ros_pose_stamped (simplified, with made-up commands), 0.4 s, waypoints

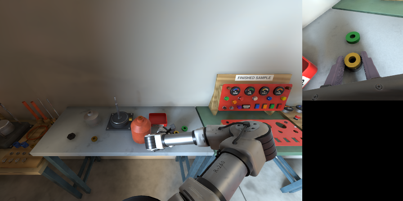R 653 -251 867, 42 -76 -49, -87 -49 0, 36. Base. Camera 254 -17 1473, 76 -15 -63, -20 -98 0
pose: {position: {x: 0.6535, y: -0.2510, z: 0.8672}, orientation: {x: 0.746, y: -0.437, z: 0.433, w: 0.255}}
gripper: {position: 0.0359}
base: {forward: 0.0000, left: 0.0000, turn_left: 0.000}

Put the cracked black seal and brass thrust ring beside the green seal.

pose: {position: {x: 0.6537, y: -0.2501, z: 0.8673}, orientation: {x: 0.750, y: -0.435, z: 0.429, w: 0.254}}
gripper: {position: 0.0479}
base: {forward: -0.0001, left: -0.0004, turn_left: 0.000}
